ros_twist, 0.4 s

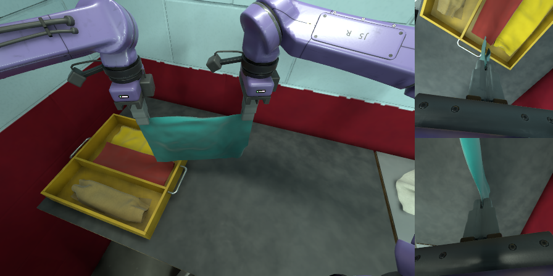R 466 -123 302, 0 0 -100, 100 0 0, 3. L 465 137 302, 0 0 -100, 100 1 0, 3. Base. Head -3 52. Camera 126 -5 642, 62 -3 -78, -5 -100 0

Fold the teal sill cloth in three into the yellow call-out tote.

right_twist: {linear: {x: 0.000, y: 0.000, z: 0.000}, angular: {x: 0.00, y: 0.00, z: 0.00}}
right_gripper: {position: 0.004}
left_twist: {linear: {x: 0.000, y: 0.000, z: 0.000}, angular: {x: 0.00, y: 0.00, z: 0.00}}
left_gripper: {position: 0.002}
cmd_vel: {linear: {x: 0.000, y: 0.000}, angular: {z: 0.000}}
head: {pan: 0.00, tilt: 0.00}
